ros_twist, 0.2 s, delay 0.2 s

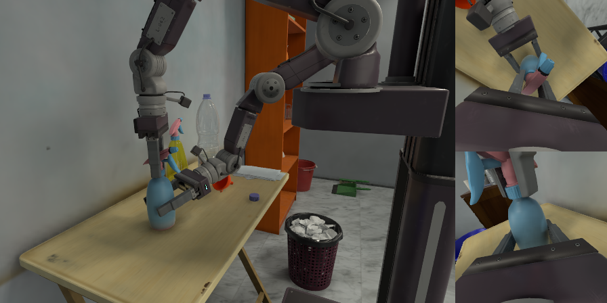R 482 267 66, 41 87 -26, 91 -42 0, 69. L 474 252 160, 0 0 -100, -43 90 0, 31. Camera 32 766 388, 41 -87 -27, -91 -42 -1

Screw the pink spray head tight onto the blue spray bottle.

right_twist: {linear: {x: 0.000, y: 0.000, z: 0.000}, angular: {x: 0.00, y: 0.00, z: 0.00}}
right_gripper: {position: 0.063}
left_twist: {linear: {x: 0.001, y: 0.000, z: -0.002}, angular: {x: 0.00, y: 0.00, z: -1.99}}
left_gripper: {position: 0.021}
